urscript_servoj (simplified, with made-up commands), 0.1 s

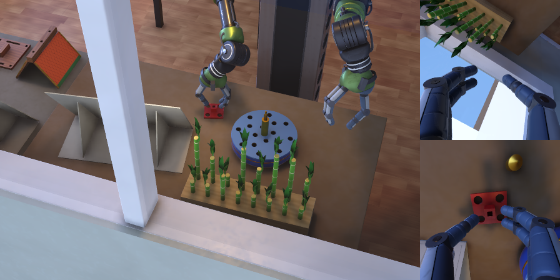R joints -33 -10 76 -40 -79 -66, 332 -141 47, 0 0 -100, -36 93 0, 35, tips 0 -26 145, 12 25 147, -12 26 146. L joints 10 5 115 -26 -101 -73, 562 324 380, 55 -12 -83, -34 87 -35, 40, tips 0 29 145, 12 -28 147, -12 -28 147. Torso joints 840. Base. Camera 1700 464 1602, -59 -27 -76, -39 92 -2
right: servoj([-0.5738, -0.1742, 1.3218, -0.6956, -1.3760, -1.1450])
right: rq_move(185)
right: set_thumb([0.000, -0.026, 0.145])
right: set_index([0.012, 0.025, 0.147])
right: set_middle([-0.012, 0.026, 0.146])
left: servoj([0.1749, 0.0927, 2.0026, -0.4536, -1.7601, -1.2825])
left: rq_move(175)
left: set_thumb([0.000, 0.029, 0.145])
left: set_index([0.012, -0.028, 0.147])
left: set_middle([-0.012, -0.028, 0.147])
set_torso([0.840])
set_base([0.000, 0.000, 0.0000])

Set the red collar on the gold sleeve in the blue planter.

right: servoj([-0.5741, -0.1427, 1.2225, -0.7057, -1.3230, -1.0990])
right: rq_move(193)
right: set_thumb([0.000, -0.023, 0.145])
right: set_index([0.012, 0.023, 0.147])
right: set_middle([-0.012, 0.023, 0.146])
left: set_thumb([0.000, 0.029, 0.146])
left: set_index([0.012, -0.027, 0.146])
left: set_middle([-0.012, -0.027, 0.146])
set_base([0.000, 0.000, 0.0001])
